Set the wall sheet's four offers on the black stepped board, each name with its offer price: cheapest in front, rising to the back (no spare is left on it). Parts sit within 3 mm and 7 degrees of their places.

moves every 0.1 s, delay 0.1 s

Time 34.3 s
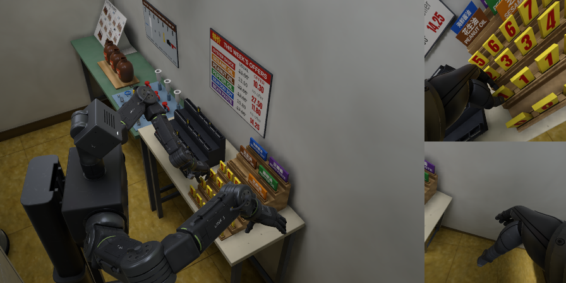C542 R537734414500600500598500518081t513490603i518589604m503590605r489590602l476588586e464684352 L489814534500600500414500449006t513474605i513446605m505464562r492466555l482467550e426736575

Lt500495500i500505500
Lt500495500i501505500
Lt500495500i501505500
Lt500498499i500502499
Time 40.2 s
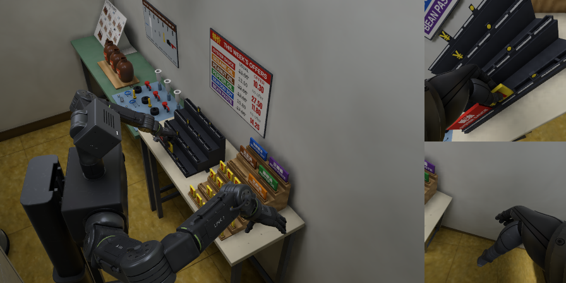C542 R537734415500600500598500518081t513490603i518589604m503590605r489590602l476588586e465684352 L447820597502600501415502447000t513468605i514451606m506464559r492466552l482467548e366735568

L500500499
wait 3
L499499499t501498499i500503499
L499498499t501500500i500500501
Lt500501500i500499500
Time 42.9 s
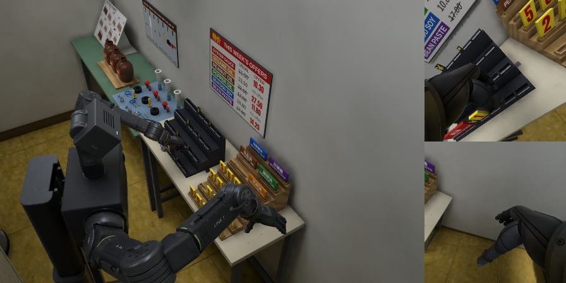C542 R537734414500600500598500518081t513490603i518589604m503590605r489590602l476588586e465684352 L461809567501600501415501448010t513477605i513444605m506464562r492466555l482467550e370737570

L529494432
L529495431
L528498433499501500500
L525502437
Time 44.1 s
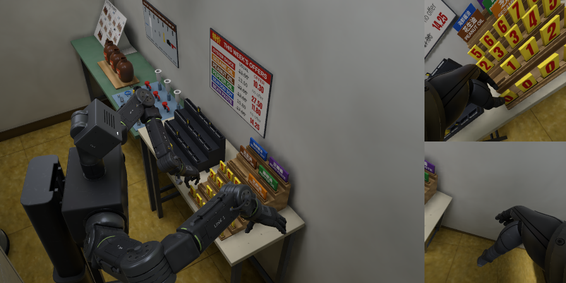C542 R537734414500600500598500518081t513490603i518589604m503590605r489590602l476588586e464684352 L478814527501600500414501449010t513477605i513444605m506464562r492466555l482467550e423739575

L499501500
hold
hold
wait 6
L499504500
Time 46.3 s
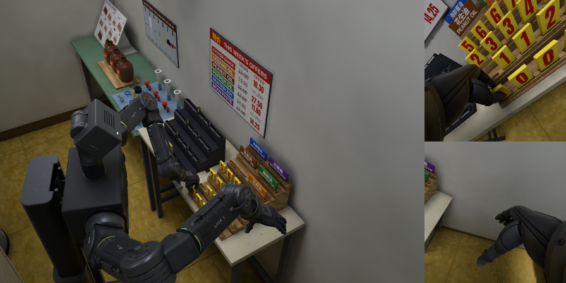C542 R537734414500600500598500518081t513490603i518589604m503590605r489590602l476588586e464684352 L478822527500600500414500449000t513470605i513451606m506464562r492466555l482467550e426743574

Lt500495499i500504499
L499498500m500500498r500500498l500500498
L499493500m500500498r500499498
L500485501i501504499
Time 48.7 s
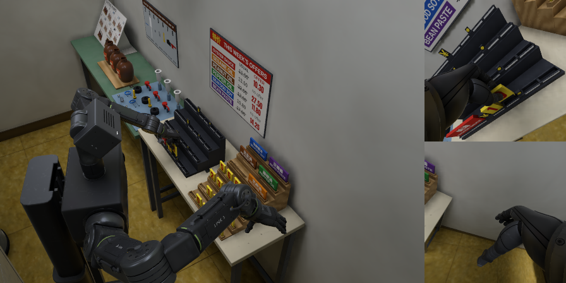C542 R537734415500600500598500518081t513490603i518589604m503590605r489590602l476588586e465684352 L454814587502600501415502447000t513469605i514451606m506463559r492466552l482467547e368733569

hold
hold
hold
hold
hold
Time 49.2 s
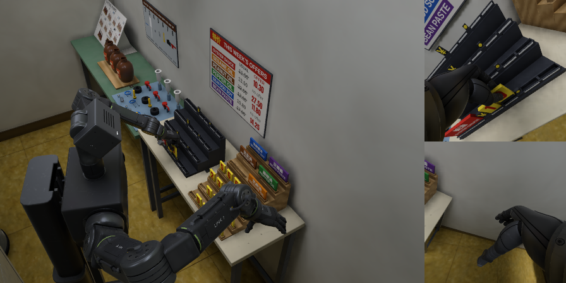C542 R537734415500600500598500518081t513490603i518589604m503590605r489590602l476588586e465684352 L454816587501600501415502447000t513469605i514451606m506463559r492466552l482467547e368734569

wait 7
L499500499500500499500
L499500499502498497500e496507497
L498501499
L499503498
L499504499501499499500
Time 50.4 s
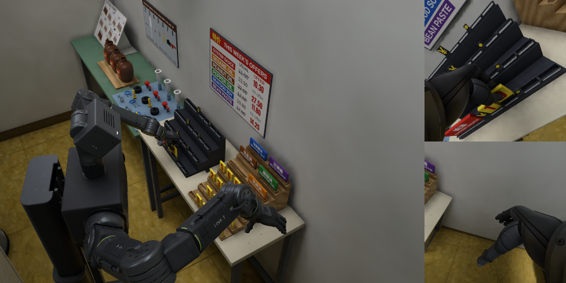C542 R537734415500600500598500518081t513490603i518589604m503590605r489590602l476588586e465684352 L454816587503600502416504446000t513469605i514451606m506463559r492466552l482467547e368735568

L499506499
L499506500
L499506499
L499505499
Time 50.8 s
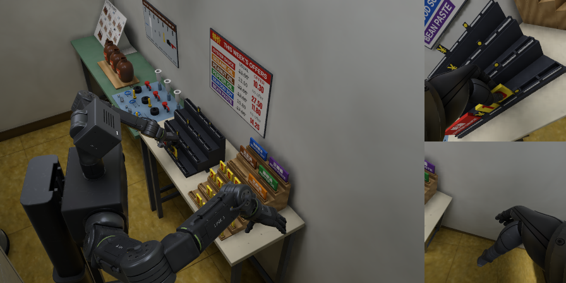C542 R537734414500600500598500518081t513490603i518589604m503590605r489590602l476588586e465684352 L453818587504600503416505445000t513469605i514451606m506463559r492466552l482467547e368736568

L499505499
L499505499
hold
hold
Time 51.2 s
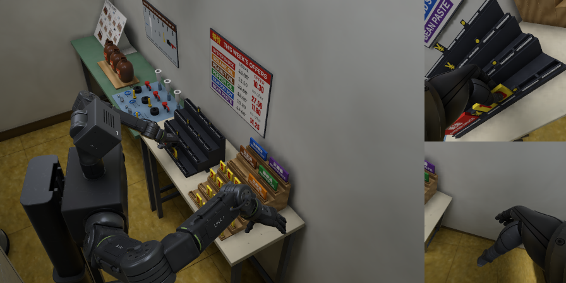C542 R537734414500600500598500518081t513490603i518589604m503590605r489590602l476588586e465684352 L453820587504600503416505445000t513469605i514451606m506463559r492466552l482467547e368737569

hold
hold
Lt501497499i500503499
L500498499t500499500i500501500
Lt500501500i500499500
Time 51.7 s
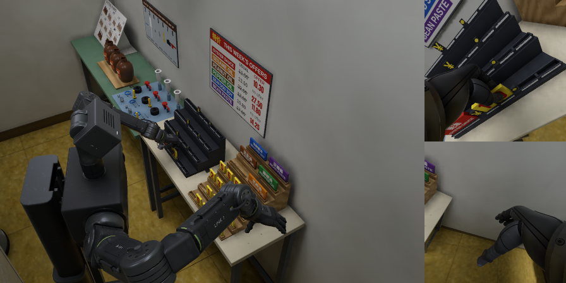C542 R537734415500600500598500518081t513490603i518589604m503590605r489590602l476588586e465684352 L453821587504600503416505445000t513469605i514451606m506463559r492466552l482467547e369737569

Lt500501500i500499500
Lt500502500i500498500
Lt500503500i500497500
Lt500506500i499494500m500500501r500500501
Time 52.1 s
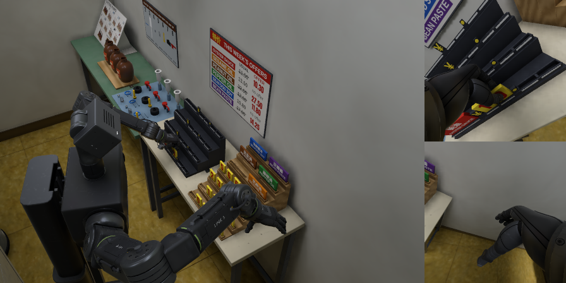C542 R537734415500600500598500518081t513490603i518589604m503590605r489590602l476588586e465684352 L454820587504600503416505445001t513470605i513450606m506463559r492466552l482467547e369737569

Lt500506500m500500502r500500502l500500501
hold
Lm500500502r500500502
L499498500l500500501
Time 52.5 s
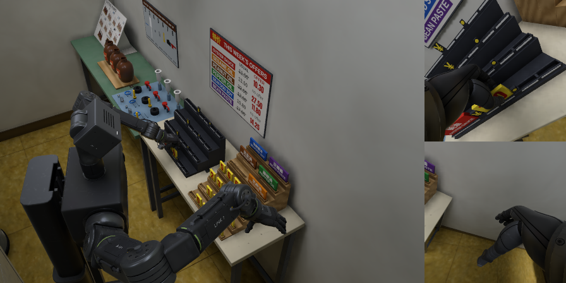C542 R537734415500600500598500518081t513490603i518589604m503590605r489590602l476588586e465684352 L454820587504600503416505445009t513476605i513444606m506464560r492466554l482467548e369737569

L499492499m500500502l501500501
L500485498r500501501
L505477493499501500500l501500501
L512472486499501501500l500500501
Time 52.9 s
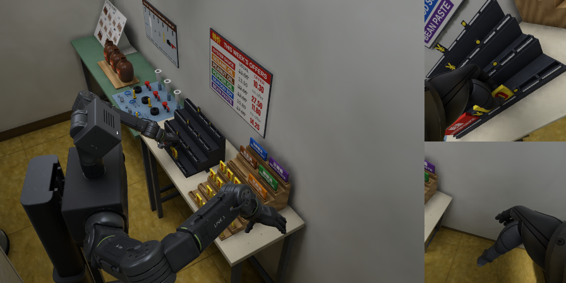C542 R537734415500600500598500518081t513490603i518589604m503590605r489590602l476588586e465684352 L454819587504600503417505445010t513477605i513444606m506464562r492466555l482467549e368737569

L523472474e509499505
L534476462500501501500
L542480453499501501500
L546484449
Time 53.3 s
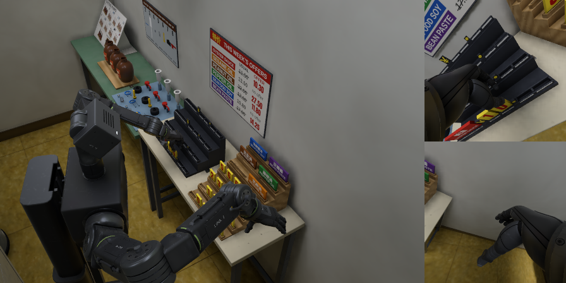C542 R537734414500600500598500518081t513490603i518589604m503590605r489590602l476588586e465684352 L460810580503600502416504446010t513477605i513444606m506464563r492467556l482467550e370735570

L548485447499501501500
L548486445
L548486445
L549486445500501500500
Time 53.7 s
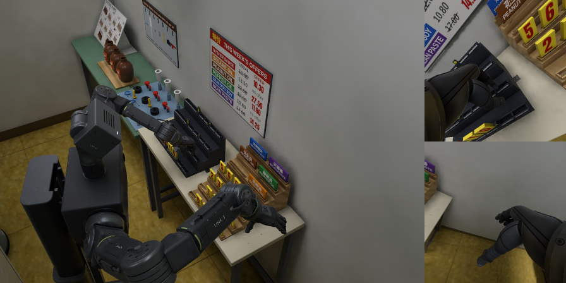C542 R537734415500600500598500518081t513490603i518589604m503590605r489590602l476588586e465684352 L475806564502600501415502447010t513477605i513444606m506464563r492467556l482467550e387735576

L549486445499502500500e582488503
L549486445
L547487446499501501500
L545489449
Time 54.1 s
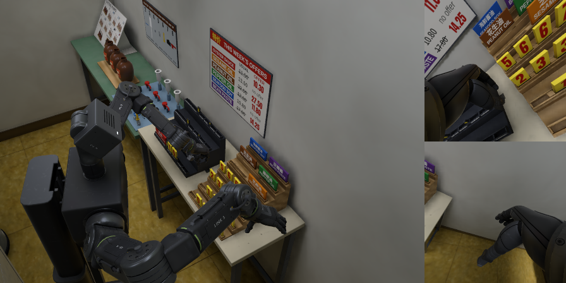C542 R537734414500600500598500518081t513490603i518589604m503590605r489590602l476588586e465684352 L490802547501600501415502448010t513477605i513444606m506464563r492467556l482467550e413732578

L539493455499501501500
L532499462
L522504473
L514507482e526499488
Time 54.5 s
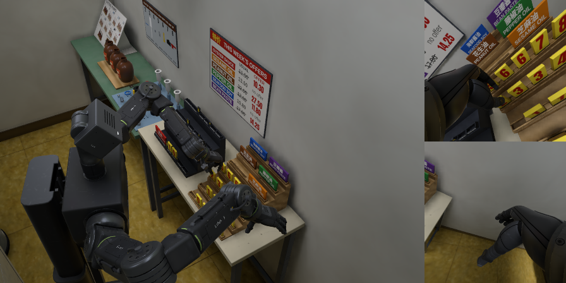C542 R537734414500600500598500518081t513490603i518589604m503590605r489590602l476588586e464684352 L504800532500600500414500448010t513477605i513444606m506464563r492467556l482467550e434729572

L507508491e516500492
L503508496
hold
hold
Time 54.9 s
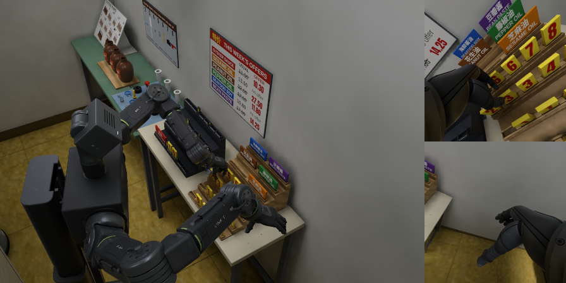C542 R537734414500600500598500518081t513490603i518589604m503590605r489590602l476588586e464683352 L508802528500600500414500448010t513477605i513444606m506464563r492467556l482467550e440729569

hold
hold
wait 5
L498504500
L498509500
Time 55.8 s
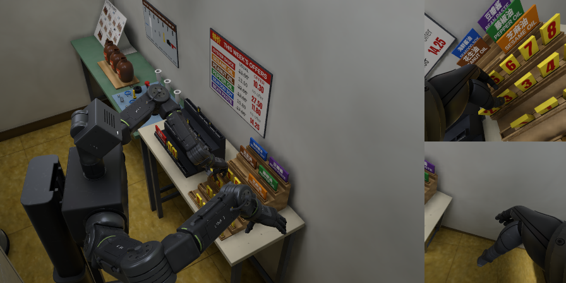C542 R537734414500600500598500518081t513490603i518589604m503590605r489590602l476588586e464683352 L508803528500600500414500449010t513477605i513444606m506464563r492467556l482467550e441730569

L498514500
L499517500t500496500i500505500
L499516500t500494500i501507500
L499513500i501508500
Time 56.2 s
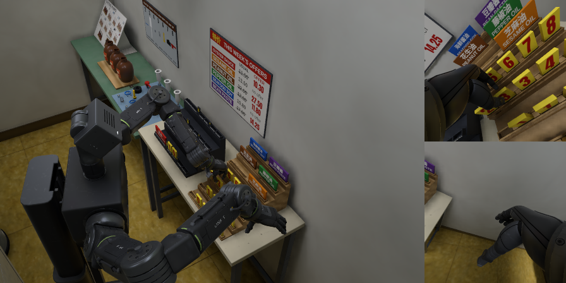C542 R537734414500600500598500518081t513490603i518589604m503590605r489590602l476588586e464683352 L507806528500600500414500449009t513476605i513444606m506464563r492467556l482467550e441731569

L499508500t500494500i501508500
L499504500t500495499i501507499
L499502500t500494500i501507499
Lt500496499i501507498m500500499
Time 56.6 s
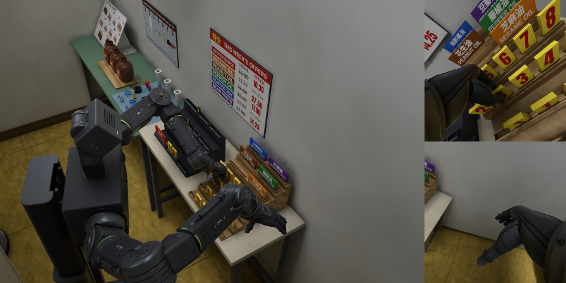C542 R537734414500600500598500518081t513490603i518589604m503590605r489590602l476588586e464683352 L508810528500600500414500449000t513470605i513452607m506464563r492467556l482467550e442733568

Lm500500498r500499498l500500498
Lm500500497r500500498
Li501505498r500500498
Lt501495498m500500498r500500498l500500499
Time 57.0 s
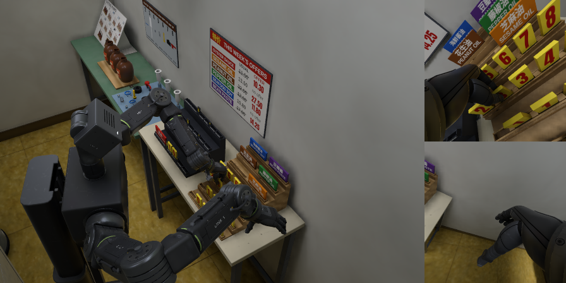C542 R537734414500600500598500518081t513490603i518589604m503590605r489590602l476588586e464683352 L508810528500600500414500449000t513471605i514454606m506463561r492466554l482467549e442733568

L499499500
L499493500
L499485500
L498473501
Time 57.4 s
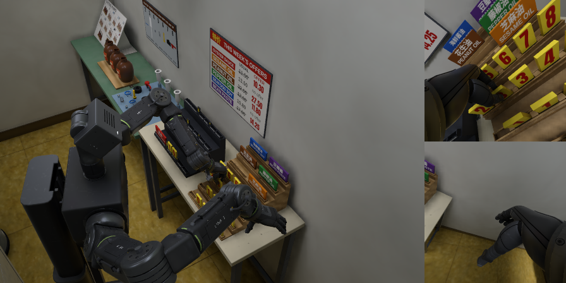C542 R537734414500600500598500518081t513490603i518589604m503590605r489590602l476588586e464683352 L507810528500600500414500449000t513471605i514454606m506463559r492466552l482467548e442733568

L496462502
L492452506501500499500e481479509
L486447512e472478512
L478452521e462483514
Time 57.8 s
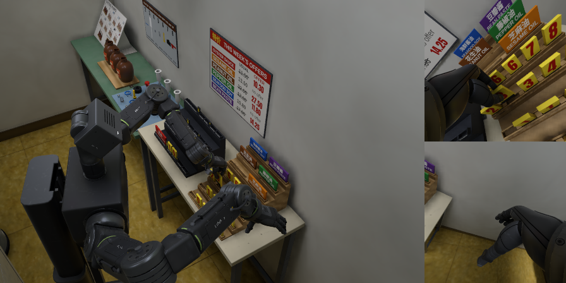C542 R537734414500600500598500518081t513490603i518589604m503590605r489590602l476588586e464684352 L507800529501600500414500449000t513471605i514454606m506463559r492466552l482467548e438729570

L469461529
L461477539500499500500
L454491545
L451504548
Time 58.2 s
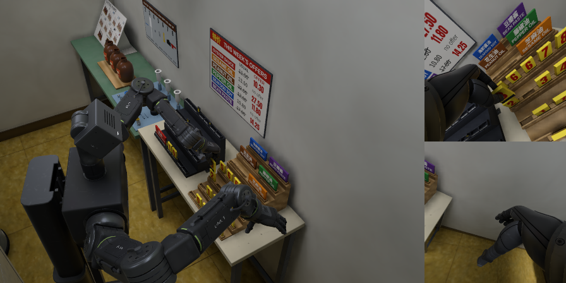C542 R537734414500600500598500518081t513490603i518589604m503590605r489590602l476588586e464684352 L499786537501600500414501448000t513471605i514454606m506463559r492466552l482467548e423725575

L450513548
L450520548501499500500
L451524547
L452528546e430521484
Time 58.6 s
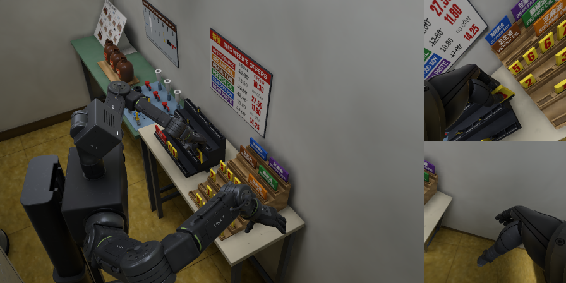C542 R537734414500600500598500518081t513490603i518589604m503590605r489590602l476588586e464684352 L484789552502600500415501448000t513471605i514454606m506463559r492466552l482467548e398732578

L454532544e437516482
L458538540e451513482
L463541534e466505486
L472541526i500504499m500500499l501499499e482501492
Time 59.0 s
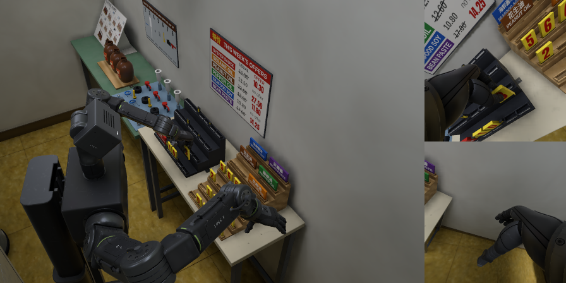C542 R537734414500600500598500518081t513490603i518589604m503590605r489590602l476588586e465684352 L469799567502600501415502447000t513471605i514454606m506463559r492466552l482467548e377738573

L481537517e494497498
L488529510e505495502
L493522505e508494504
L496515502e508495504
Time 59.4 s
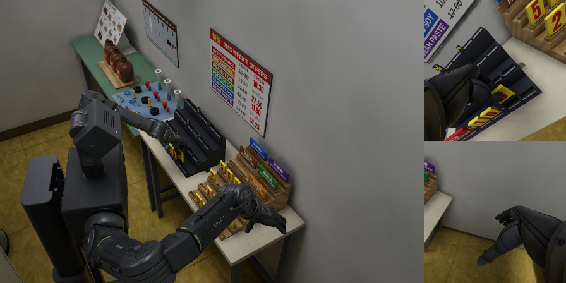C542 R537734414500600500598500518081t513490603i518589604m503590605r489590602l476588586e465684352 L462811574502600501415502447000t513471605i513453606m506463558r492466552l482466547e373737571

L498509500e509495504
L499505499
hold
L500500499
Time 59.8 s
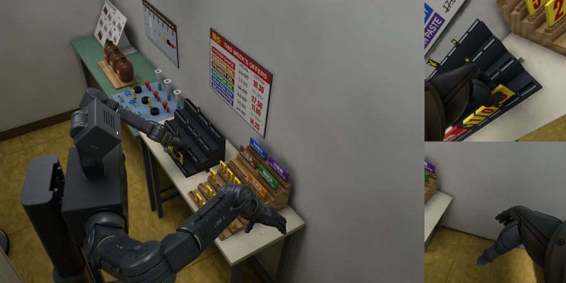C542 R537734415500600500598500518081t513490603i518589604m503590605r489590602l476588586e465684352 L461816575501600501415502447000t513471605i513453606m506463558r492466552l482466547e375736572

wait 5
L500499499
hold
hold
L499499499
hold
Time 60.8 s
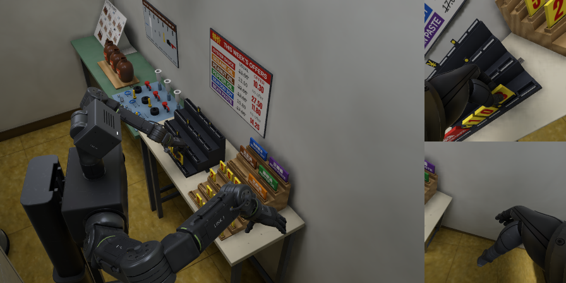C542 R537734414500600500598500518081t513490603i518589604m503590605r489590602l476588586e465684352 L462816574502600501415502447000t513471605i513453606m506463558r492466552l482466547e376736572

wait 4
L499500499501501499500
L499500499502503497500
L499502499502503496500
L499503499e501497501
L498505499e505496502
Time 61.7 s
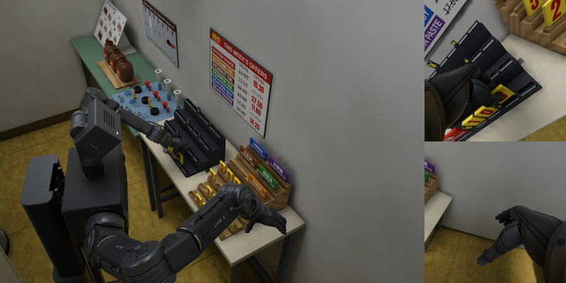C542 R537734414500600500598500518081t513490603i518589604m503590605r489590602l476588586e465684352 L462816574504600502414504449000t513471605i513453606m506463558r492466552l482466547e375736572

L499506499e506496503
L499506500e507497503
L499506500e508498503
L499506499e509498503
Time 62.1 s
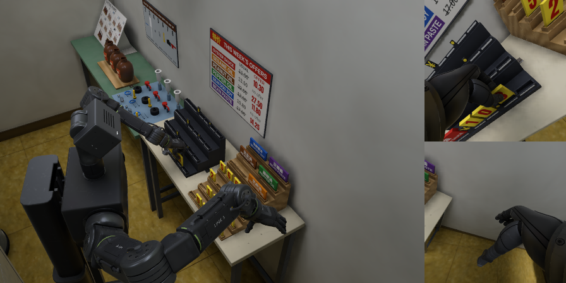C542 R537734414500600500598500518081t513490603i518589604m503590605r489590602l476588586e465684352 L462818574505600503414506450000t513471605i513453606m506463558r492466552l482466547e376735573

L499506499e508498503
L499505499e507497503
hold
hold
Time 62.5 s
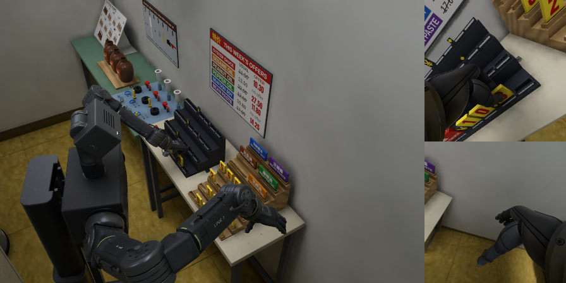C542 R537734414500600500598500518081t513490603i518589604m503590605r489590602l476588586e465684352 L462820574505600503414506450000t513471605i513453606m506463558r492466552l482466547e379734574

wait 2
Lt500496499i501504499
Lt500499500i500501500
Lt500501500i500499500
Lt500502500i500499500
Lt500502500i500498500
